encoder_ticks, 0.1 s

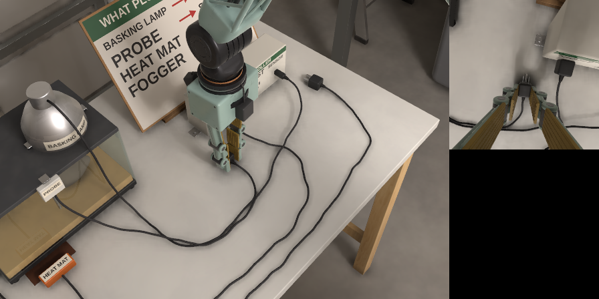R joints 1 51 103 0 27 -6, 811 -7 28, 0 0 -100, 8 -100 0, 26. Torso joints 163. Camera 299 456 943, 46 -41 -79, -71 -70 -6
2055,2626,3217,2053,2350,1985,26,163

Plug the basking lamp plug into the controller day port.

2055,2626,3217,2054,2350,1985,13,163
